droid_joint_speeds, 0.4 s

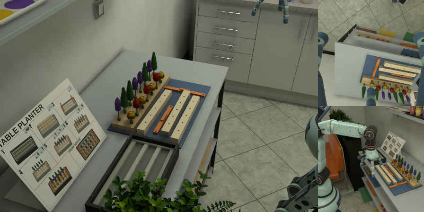R joints 16 -1 93 1 83 -106, 384 -104 421, 0 0 -100, 0 100 0, 142, tips 0 -82 147, 71 41 147, -71 41 147. Torso joints 309. Base. Camera -96 1358 981, 49 -65 -59, -80 -60 0

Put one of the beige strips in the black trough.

[0.02, -0.03, 0.03, 0.02, -0.02, 0.31, 0.14, 0.000, 0.030, 0.000, -0.028, -0.017, 0.000, 0.028, -0.017, 0.000, 0.000, 0.000, 0.000, 0.000]
